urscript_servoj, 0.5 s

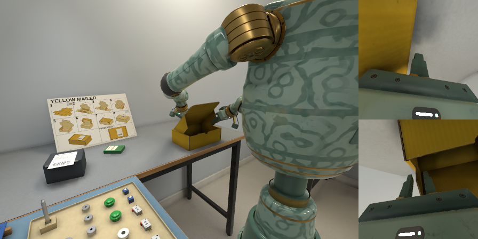R joints 49 25 -87 110 20 -93 112, 468 -43 112, 81 11 -58, -13 99 0, 26. L joints 68 17 -83 57 94 -71 -25, 585 98 67, 18 -23 -96, 98 12 15, 0. Torso joints 447. Base. Camera -272 592 374, 85 -46 -25, -47 -88 -1
servoj([0.8497, 0.4441, -1.5263, 1.9180, 0.3561, -1.6219, 1.9517]) # right
rq_move(194) # right
servoj([1.1931, 0.2967, -1.4557, 0.9897, 1.6393, -1.2345, -0.4426]) # left
rq_move(255) # left
set_torso([0.447])
set_base([0.000, 0.000, 0.0000])

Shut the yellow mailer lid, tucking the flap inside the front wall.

servoj([0.8294, 0.4504, -1.5092, 1.9681, 0.3683, -1.6780, 1.9592]) # right
servoj([1.1878, 0.2993, -1.4576, 0.9938, 1.6308, -1.2253, -0.4405]) # left
